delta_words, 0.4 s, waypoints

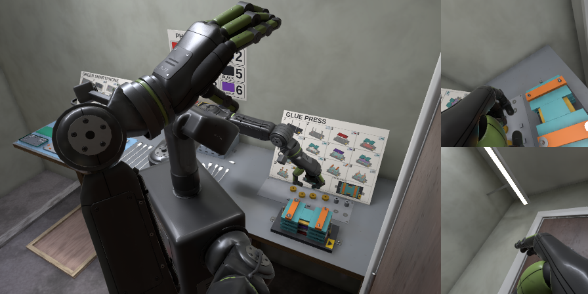R 26 150 422, 72 39 57, 32 -92 22, 96, tips 15 -12 123, 21 106 124, 4 106 125, -13 107 122, -28 104 102. L 275 773 875, 0 100 0, -95 0 31, 15, tips 17 -26 107, 17 -69 108, 6 -43 73, -10 -41 64, -22 -39 58. Base. Camera 920, -2 55 83, 100 4 0

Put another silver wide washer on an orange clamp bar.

R right 3 tipaway 0t500500500 L right 110 down 40 away 16 ccw 15t500500500i500500500m500500500r500501502l501500501
